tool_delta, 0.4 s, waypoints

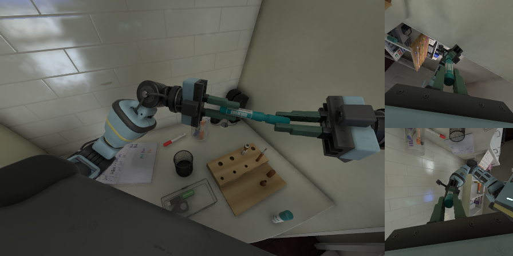R 196 201 199, -90 25 37, -31 26 -92, 20. L 95 199 233, 95 0 -32, 8 -96 25, 19. Base. Head 19 48. Camera 573, 0 74 67, 100 0 0

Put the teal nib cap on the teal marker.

R500500500500500500480 L500500524500500500481 B500500500 E499500
